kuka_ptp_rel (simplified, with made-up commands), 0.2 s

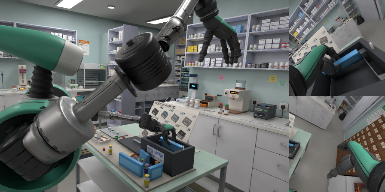R joints 135 16 -81 44 -95 99 -152, 569 -135 556, -1 0 -100, 100 0 -1, 96, tips 15 -12 123, 21 106 124, 4 106 125, -13 107 122, -28 104 102. L joints 69 49 -73 103 15 -70 77, 632 222 123, 39 11 -91, -88 -25 -41, 13, tips 15 -33 124, 23 -60 126, 6 -61 125, -10 -42 56, -22 -42 51. Torso joints 283. Base. Camera 96 -665 523, 38 91 -15, 93 -38 4

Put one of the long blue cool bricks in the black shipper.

L: PTP_REL {A1 -0.98, A2 0.54, A3 -0.34, A4 1.11, A5 -3.95, A6 0.68, A7 2.12}
L: GRIP(0.3)
L: SET_thumb({thumb_x -1.8, thumb_y 17.2, thumb_z 6.1})
L: SET_index({index_x 1.6, index_y -10.3, index_z 3.4})
L: SET_middle({middle_x 0.5, middle_y -8.3, middle_z 3.5})
L: SET_ring({ring_x -0.2, ring_y -0.1, ring_z 0.2})
